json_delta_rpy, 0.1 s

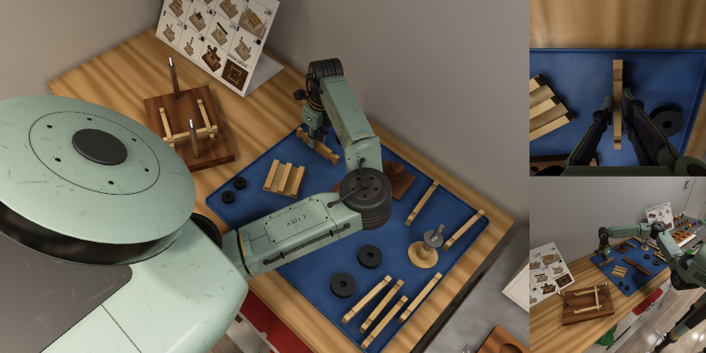R 760 129 35, 0 0 -100, 100 -1 0, 11. Base. Camera 54 -348 1046, 42 39 -82, 70 -71 2

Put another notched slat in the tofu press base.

{"arm": {"position": {"x": 0.0, "y": 0.0, "z": 2.7}, "grip": 0.00}}
